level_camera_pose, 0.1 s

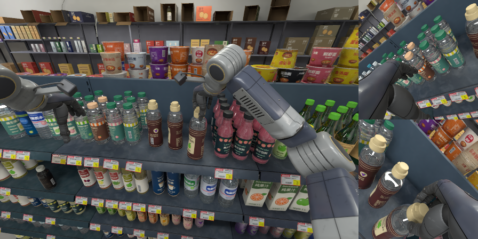R 73 243 494, -1 99 13, -15 -13 98, 34, tips 15 21 124, 22 70 125, 4 70 126, -12 63 122, -28 66 109. L -324 235 395, -3 98 20, 15 21 -97, 96, tips 15 12 123, 21 -106 124, 4 -106 125, -13 -107 122, -28 -104 102. Camera 458, 0 48 88, 100 0 0
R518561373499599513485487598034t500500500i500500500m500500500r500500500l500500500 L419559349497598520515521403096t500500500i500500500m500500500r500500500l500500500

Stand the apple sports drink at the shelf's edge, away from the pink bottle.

R518563373499599513485487598020t501523494i499487497m500492497
